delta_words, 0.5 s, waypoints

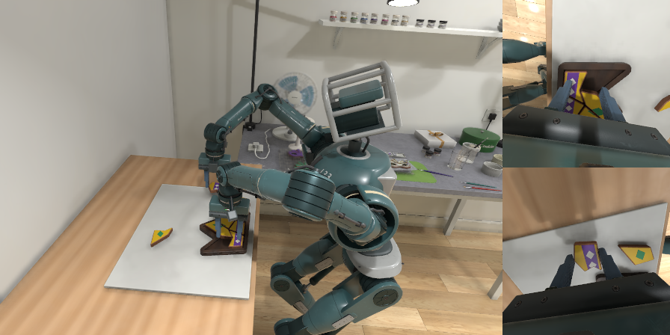R -101 636 991, -1 100 0, 100 1 -5, 46. L -32 637 724, 0 100 0, -99 0 10, 51. Base. Camera 695, 3 49 87, 100 -6 0

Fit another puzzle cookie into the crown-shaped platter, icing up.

R right 77 up 4 near 113 tipaway 0 close 4 L left 138 up 5 away 8 cw 7 open 1 B500500500
